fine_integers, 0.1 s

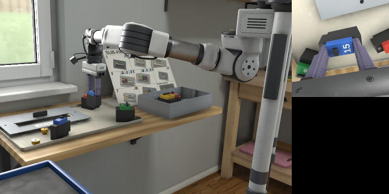R 804 44 116, 1 0 -100, 93 -36 1, 43. Base. Camera 58 1035 407, 44 -87 -24, -89 -46 4
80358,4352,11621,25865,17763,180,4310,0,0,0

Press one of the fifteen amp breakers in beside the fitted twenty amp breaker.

78925,2325,16859,27059,15034,1255,3311,12,-9,-2
